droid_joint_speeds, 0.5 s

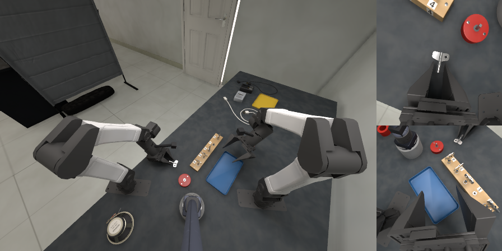R joints 4 -1 126 76 51 55, 211 -153 116, -32 61 -72, 86 51 5, 75. L joints 21 -13 152 37 62 99, 193 122 14, -12 -47 -88, -97 23 1, 25. Camera -83 7 641, 64 6 -76, 9 -100 0

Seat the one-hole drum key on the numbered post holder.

[0.00, 0.00, 0.00, 0.00, 0.00, 0.00, 0.00, 0.00, 0.00, 0.00, -0.02, 0.00, 0.00, 1.00]
